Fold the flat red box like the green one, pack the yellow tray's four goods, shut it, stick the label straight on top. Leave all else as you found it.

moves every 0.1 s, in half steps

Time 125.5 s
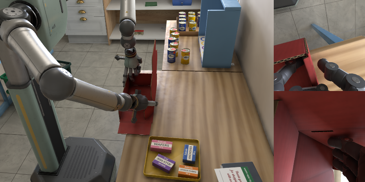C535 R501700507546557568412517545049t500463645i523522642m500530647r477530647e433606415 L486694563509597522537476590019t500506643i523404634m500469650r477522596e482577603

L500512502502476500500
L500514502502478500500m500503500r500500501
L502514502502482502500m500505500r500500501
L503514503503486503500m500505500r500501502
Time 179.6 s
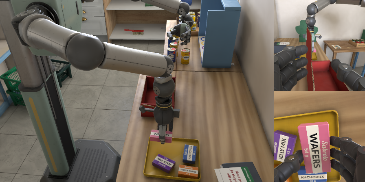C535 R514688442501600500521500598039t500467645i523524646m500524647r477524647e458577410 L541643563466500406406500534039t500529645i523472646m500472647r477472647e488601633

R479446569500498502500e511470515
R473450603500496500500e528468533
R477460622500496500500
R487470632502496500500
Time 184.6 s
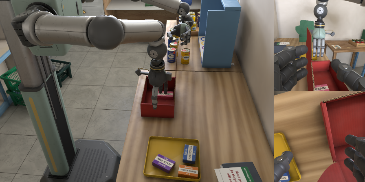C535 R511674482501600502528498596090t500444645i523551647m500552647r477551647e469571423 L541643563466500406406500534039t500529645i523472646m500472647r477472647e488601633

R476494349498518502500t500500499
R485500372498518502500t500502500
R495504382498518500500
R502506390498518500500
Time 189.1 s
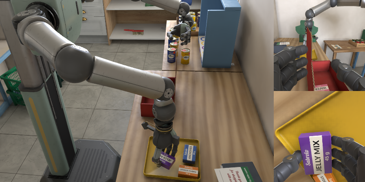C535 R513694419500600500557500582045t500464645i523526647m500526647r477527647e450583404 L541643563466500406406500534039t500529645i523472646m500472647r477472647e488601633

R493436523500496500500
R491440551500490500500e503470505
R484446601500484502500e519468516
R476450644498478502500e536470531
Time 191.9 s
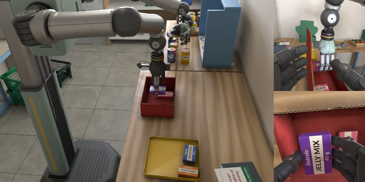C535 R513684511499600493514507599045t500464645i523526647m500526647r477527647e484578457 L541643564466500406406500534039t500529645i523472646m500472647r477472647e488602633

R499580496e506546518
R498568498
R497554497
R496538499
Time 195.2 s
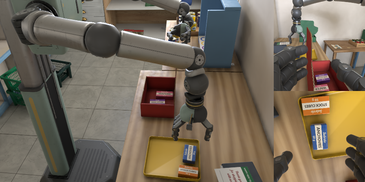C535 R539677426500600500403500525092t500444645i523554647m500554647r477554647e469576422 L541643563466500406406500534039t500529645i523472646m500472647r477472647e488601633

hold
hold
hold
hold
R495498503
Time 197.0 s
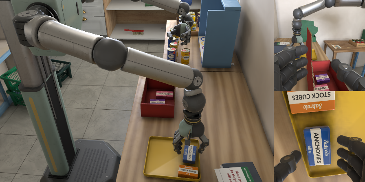C535 R539698429500600500403500525061t500459645i523537646m500537647r477537647e472589427 L541643563466500406406500534039t500529645i523472646m500472647r477472647e488602633

R496514501
R495508503t500505500i500499500m500499500r500499500
R489502502t500501500i500499500m500499500r500499500
R485498503t500501500
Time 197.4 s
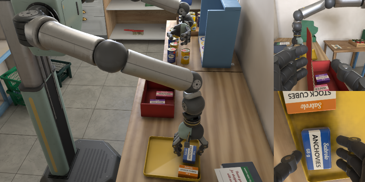C535 R538700429500600500403500525058t500461645i523537646m500537647r477537647e472591426 L541643564466500406406500534039t500529645i523472646m500472647r477472647e488602633

R485496503t500501500
R487498503
R491508502
R496518501
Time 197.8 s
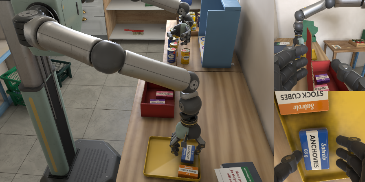C535 R536701430500600500403500525058t500461645i523536646m500536647r477536647e471590424 L541643563466500406406500534039t500529645i523472646m500472647r477472647e488602633

R496514501
R496506499
hold
hold
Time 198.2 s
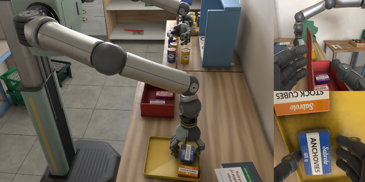C535 R536703430500600500403500525057t500461645i523536646m500536647r477536647e471592425 L541643563466500406406500534039t500529645i523472646m500472647r477472647e488602633

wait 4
R498496500
hold
hold
hold
Rt500504500i500497500m500497500r500497500
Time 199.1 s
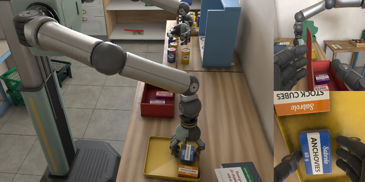C535 R536703430500600500403500525057t500462645i523536646m500536647r477536647e471592425 L541643563466500406406500534039t500529645i523472646m500472647r477472647e488602633

Rt500507500i500493500m500493500r500493500
Rt500510500i500490500m500490500r500490500
Rt500512500i500489500m500489500r500488500
Rt500503500i500499500m500499500r500499500
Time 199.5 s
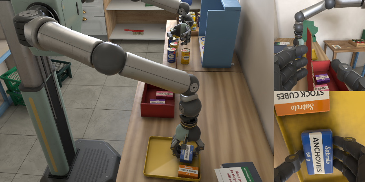C535 R536703430500600500403500525044t500467646i523529647m500529647r477529647e471592425 L541643563466500406406500534039t500529645i523472646m500472647r477472647e488602633

Rt500506498i500499499m500499499r500499499
Rt500511497i500497499m500497499r500497499
Rt500511497i500496499m500495499r500495499
Rt500512497i500493499m500493499r500493499
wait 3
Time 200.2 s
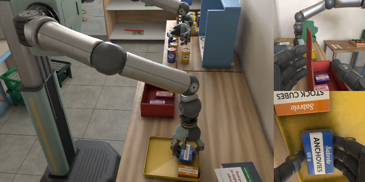C535 R536703430500600500403500525044t500469645i523530647m500530647r477530647e471592425 L541643563466500406406500534039t500529645i523472646m500472647r477472647e488602633

R496486499
R496462499
R498442502
R498430502
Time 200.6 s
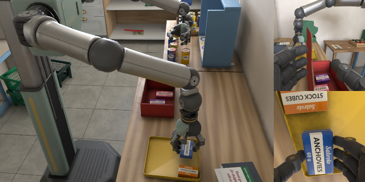C535 R536696430500600500403500525044t500469645i523530647m500530647r477530647e470588423 L541643563466500406406500534039t500529645i523472646m500472647r477472647e488602633

R486432509500504500500
R470438524500514500500
R441448555500534502500
R408452592502558502500
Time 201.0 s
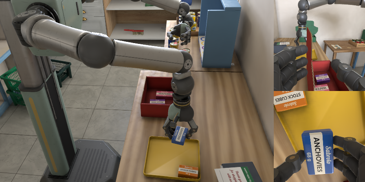C535 R527682438500600500409500542044t500469645i523530647m500530647r477530647e464580416 L541643563466500406406500534039t500529645i523472646m500472647r477472647e488602633

R394458618502570500500
R403464632500574500500
R424474639500574502500e525496524
R462488643502568502500e557476566
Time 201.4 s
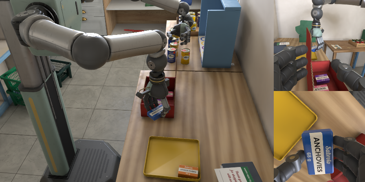C535 R509675466501600500443501582044t500469645i523530647m500530647r477530647e462579414 L541642563466500406406500534039t500529645i523472646m500472647r477472647e488601633

R497498645503560503500e572466592
R512502658505560503500e576484609
R517502666506558501500e571508616
R515504665508556502500e560528616
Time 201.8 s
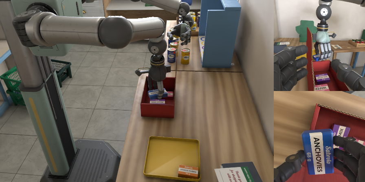C535 R512676495500600502478498598044t500469645i523530647m500530647r477530647e477576435 L541643564466500406406500534039t500529645i523472646m500472647r477472647e488602633

R514504659508552500500e549530619
R511502634506542499500e534508606
R509502607506534499500e522500593
R505498559504520499500e510502547
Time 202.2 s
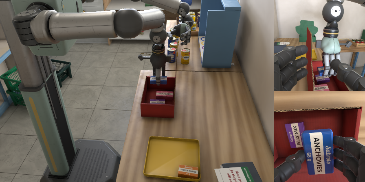C535 R515677527501600506512494599044t500469645i523530647m500530647r477530647e485579458 L541642564466500406406500534039t500529645i523472646m500472647r477472647e488602633

R500498520e503502521
R498500500502502500500
hold
hold
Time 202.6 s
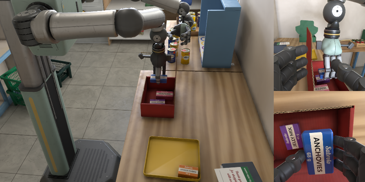C535 R515677528500600507514493599044t500469645i523530647m500530647r477530647e485579461 L541643563466500406406500534039t500529645i523472646m500472647r477472647e488602633

hold
R498520500
R497542497
R497558497
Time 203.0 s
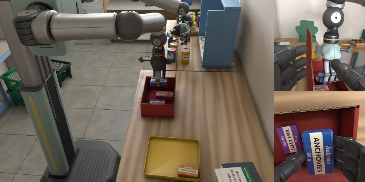C535 R515682529500600507514493599044t500469645i523530647m500530647r477530647e485582461 L541643564466500406406500534039t500529645i523472646m500472647r477472647e488602633

R498558498
R498554500
R496544499
R496534499
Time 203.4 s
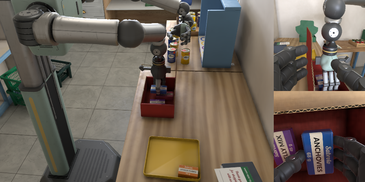C535 R515694529500600507514493599044t500469645i523530647m500530647r477530647e486590463 L541643564466500406406500534039t500529645i523472646m500472647r477472647e488602633

R498526498
R498514498
hold
hold
Rt500505499i500497499m500496499r500496499
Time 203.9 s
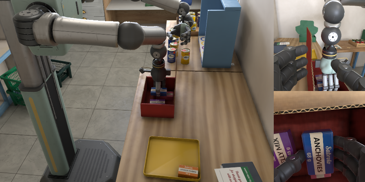C535 R515698529501600507514493599043t500469645i523530647m500530647r477530647e486592464 L541643564466500406406500534039t500529645i523472646m500472647r477472647e488602633

R498494498t500499500i500499500m500499500r500499500
R497476495i500501500m500501500r500501500
R497454495i500501500e500468492
R497434493t500500499i500502500m500502500r500502500
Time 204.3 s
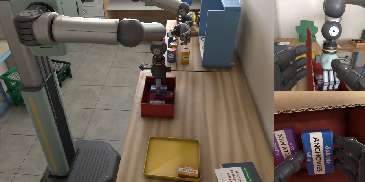C535 R515693528501600507514493599047t500467645i523531647m500531647r477531647e486589463 L541643564466500406406500534039t500529645i523472646m500472647r477472647e488602633

R495428493t500499500m500502500r500502500
R496436489t500495500i500505500m500505500r500505500
R495452478t500492500i500508500m500508500r500508500
R491466447498500500500t500490500i500510500m500510500r500510500
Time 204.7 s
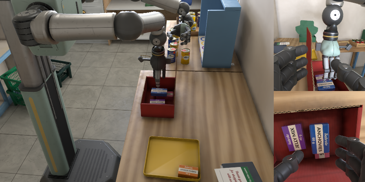C535 R514679525501600507514493599057t500462645i523537647m500537647r477537647e485581458 L541643564466500406406500534039t500529645i523472646m500472647r477472647e488602633

R488474407496502501500t500488500i500511500m500511500r500511500
R483478363496504501500t500488500i500512500m500511500r500511500e466476396
R478480329494504501500t500487500i500512500m500512500r500512500e448470376
R476484312494504501500i500509500e431476368
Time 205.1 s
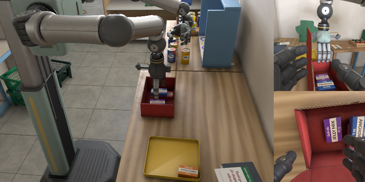C535 R511675493501600503517497599084t500449645i523550647m500550647r477550647e477575436 L541643563466500406406500534039t500529645i523472646m500472647r477472647e488602633

R476488310493504503500e422488378
R481490326e422492399
R488496342496504501500e426494418
R506500354e441502442
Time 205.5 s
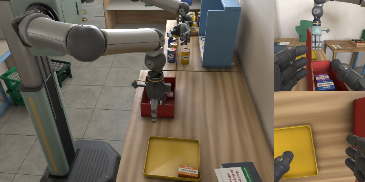C535 R508674456500600500519500598091t500445645i523554647m500553647r477553647e459573412 L541643563466500406406500534039t500529645i523472646m500472647r477472647e488602633

R527502360498504500500t500499500e461504465
R551506362500504500500e485504486
R568508361500504500500
R572510370498504500500
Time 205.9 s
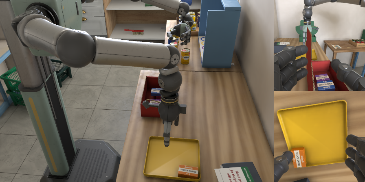C535 R520675427500600501522499598091t500445645i523554647m500553647r477553647e454574407 L541643563466500406406500534039t500529645i523472646m500472647r477472647e488602633

R571508385498504500500
R559506411
R538502439
R519500467498502498500
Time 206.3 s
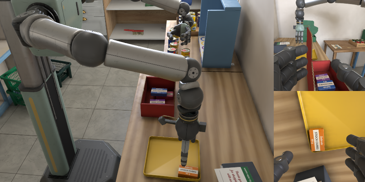C535 R531677409499600501524499597091t500445645i523554647m500553647r477553647e461577413 L541643563466500406406500534039t500529645i523472646m500472647r477472647e488602633

hold
R498498502498500500500
hold
hold
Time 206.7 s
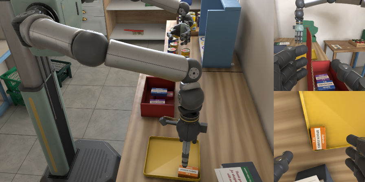C535 R532677408500600500524500597091t500445645i523554647m500553647r477553647e462578414 L541642563466500406406500534039t500529645i523472646m500472647r477472647e488602634

hold
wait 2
R497498503
hold
R498500502
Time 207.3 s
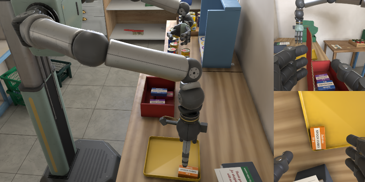C535 R532677409500600500524500597091t500445645i523554647m500553647r477553647e462578414 L541643563466500406406500534039t500529645i523472646m500472647r477472647e488602633

hold
hold
R500516498t500504500i500498500m500498500r500498500
R505538497t500507500i500494500m500494500r500494500
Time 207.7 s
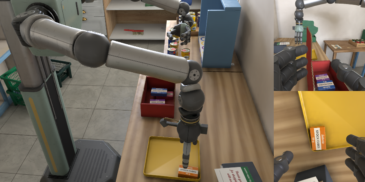C535 R532679408500600500524500597089t500446645i523553647m500552647r477553647e462579415 L541642563466500406406500534039t500529645i523472646m500472647r477472647e488602633

R509552496t500511500i500491500m500491500r500491500
R509554496t500510500i500489500m500489500r500489500
R505548497i500489500m500489500r500489500
R500542498t500505500i500490500m500490500r500490500
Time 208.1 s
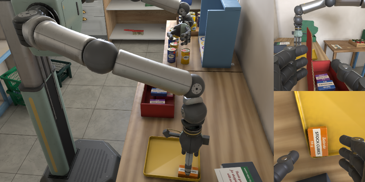C535 R534691407499600500524500597067t500456645i523541647m500540647r477540647e466586419 L541643563466500406406500534039t500529645i523472646m500472647r477472647e488602633

R498534500t500505500i500495500m500495500r500495500
R498532502t500506500i500496500m500496500r500496500
R498528502t500502500
R498524502t500505499i500496499m500496499r500496499
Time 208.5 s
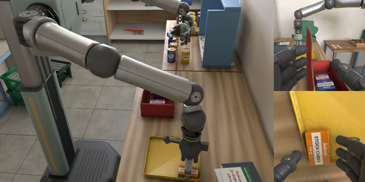C535 R535698407500600500524500597058t500460645i523536647m500535647r477536647e468591421 L541643563466500406406500534039t500529645i523472646m500472647r477472647e488602634

R498516500t500502500i500499500m500499500r500499500
R496510501t500502500i500499500m500499500r500499500
R498504510t500502500i500501500m500501500r500501500
R502500521
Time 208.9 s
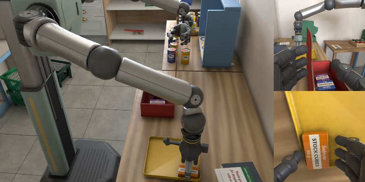C535 R535700408500600500524500597055t500462645i523535647m500534647r477534647e468593422 L541643563466500406406500534039t500529645i523472646m500472647r477472647e488602634

R502498527500498500500t500501500
R502498529
R502504519
R500510508
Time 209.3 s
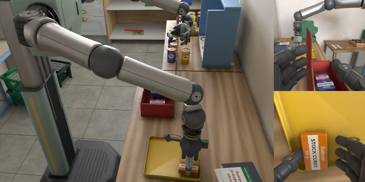C535 R536701413500600500523500597055t500463645i523535647m500535647r477535647e469594423 L541643563466500406406500534039t500529645i523472646m500472647r477472647e488602633

R498512502
R496510499
hold
hold
